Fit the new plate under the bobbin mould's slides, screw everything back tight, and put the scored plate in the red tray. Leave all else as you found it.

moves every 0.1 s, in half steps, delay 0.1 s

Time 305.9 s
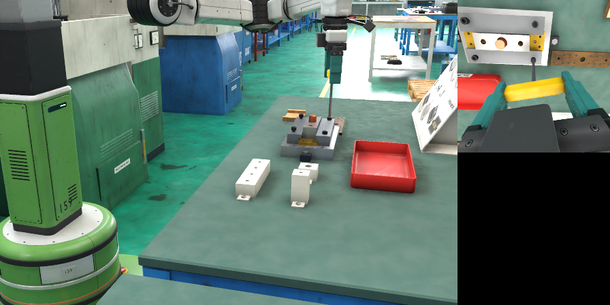C519 R569558584500600500502500600083e522518648

R500492498500550500500e502510496
R500482500500492500500e504508494
R500484500500442500500e504504494
R500492500498408500500e500496500
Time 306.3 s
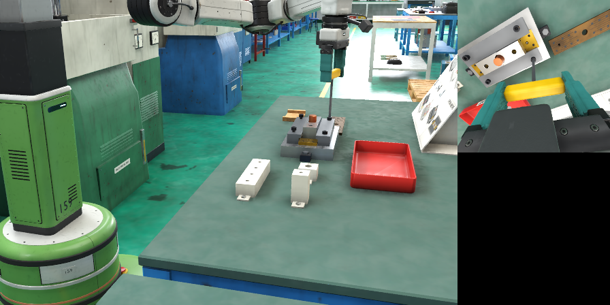C519 R569557583500600500551500586083e522518648

R500498500500394500500e498494504
R498500502500394500500
R498500500500394500500e500502500
R500498500500392500500e498494504
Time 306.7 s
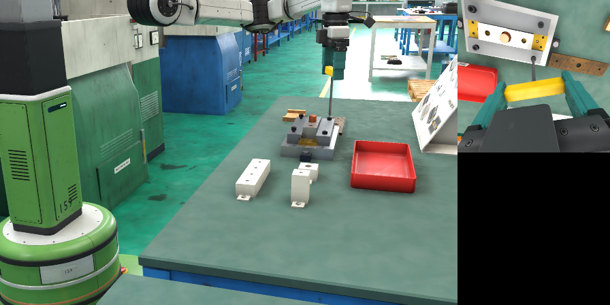C519 R569556584500600500477500597083e522519648

R500498500500392500500
R498498502500392500500
R498500500500392500500e500500500
R500500500500392500500e500488502
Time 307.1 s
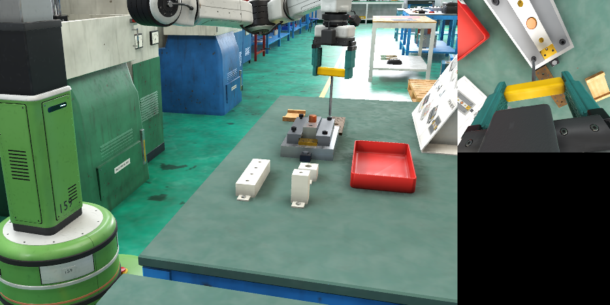C519 R569555584500600500414500551083e522519648

R500498500500392500500
R498498500500392500500
R498500498500392502500e500500500
R498500498500392502500e500490502
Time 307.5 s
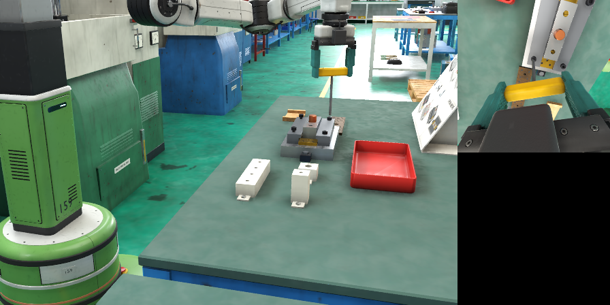C519 R569555584500600500404500473083e522519648

R500498500500392500500
R500498500500394500500e498506502
R500500498500394500500e498494504
R500500500500392500500
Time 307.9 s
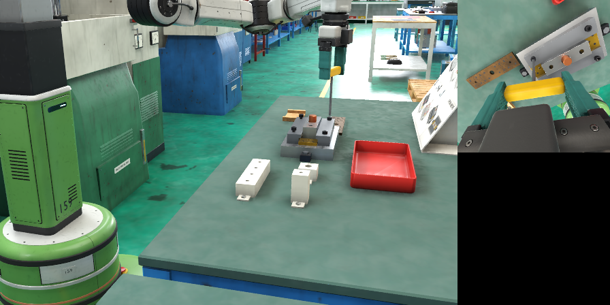C519 R569555584500600500453500412083e522519648

R498498500500392500500e498504502
R498498498500392500500
R500500498500392500500e502494498
R502500500500392500500
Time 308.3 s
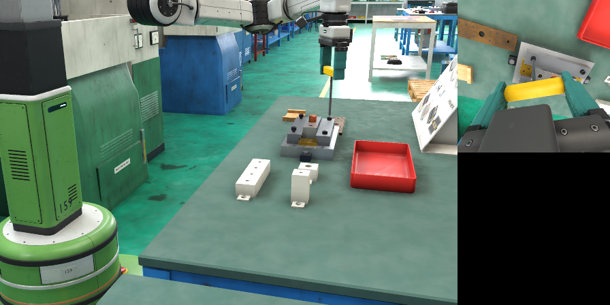C519 R568555583500600500531500405083e522519648

R500498502500392500500e500500500
R500498500500392500500
R500498500500392500500e500492502
R500500500500400500500
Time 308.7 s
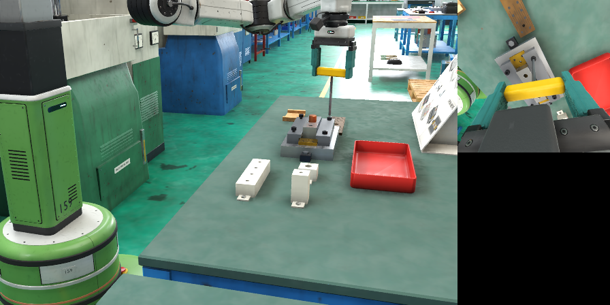C519 R569555583500600500590500457083e522519648

R500500500500436500500
hold
R500498500
hold
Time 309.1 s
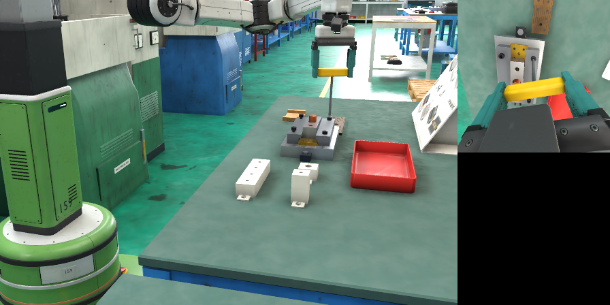C519 R569556583500600500600500504083e522519648

hold
R500504500
R500510500
R500512500500506500500e496494506
R500510500500520500500
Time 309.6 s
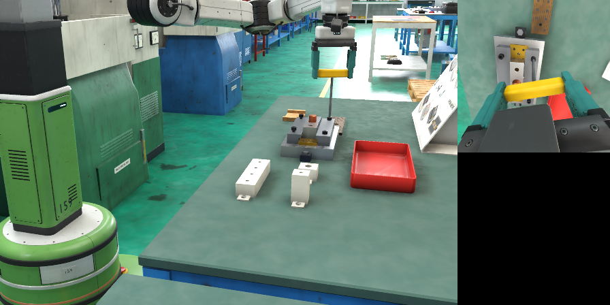C519 R569556583500600500600500504083e522519648

R498506500500556500500
R498504500500590498500
R500502500500606500500
R500502500500610500500
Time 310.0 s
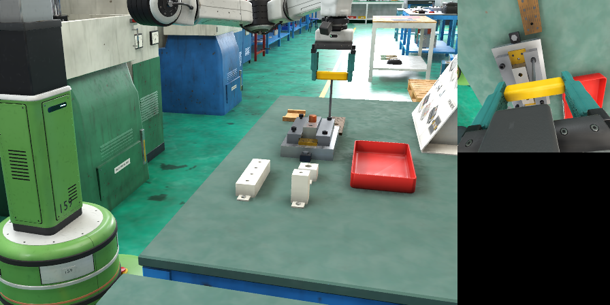C519 R569558583500600500594500465083e521518649

R500502500500610500500
R500502500500610498500
R500502500500610500500
R500502500500610500500
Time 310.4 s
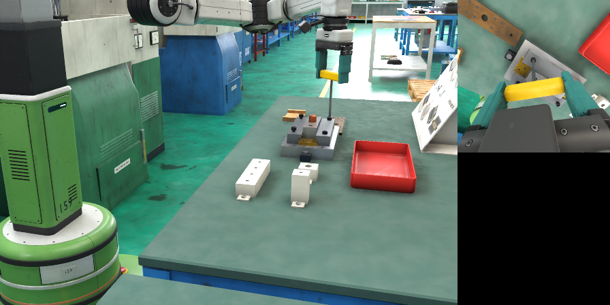C519 R569558584500600500549500413083e521518649

R500502500500610498500
R500502500500610498500
R500502500500610500500
R500502500500610500500e502508496
